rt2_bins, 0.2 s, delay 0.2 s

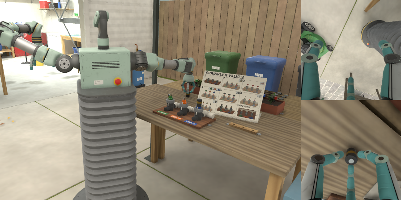R 385 -710 45, 0 0 -100, -85 -53 0, 40, tips 0 -29 145, 24 14 145, -24 14 145. L 334 385 313, 0 0 -100, 0 -100 0, 142, tips 0 82 147, 71 -41 147, -71 -41 147. Base. Camera -1432 145 644, 91 -27 -32, -28 -96 2

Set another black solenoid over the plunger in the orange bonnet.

0 128 128 128 128 128 128 230 128 129 126 123 125 124 133 126 124 128 128 128 128 128 128 0 128 128 128 128 128 128 128 128 128 128 128 128
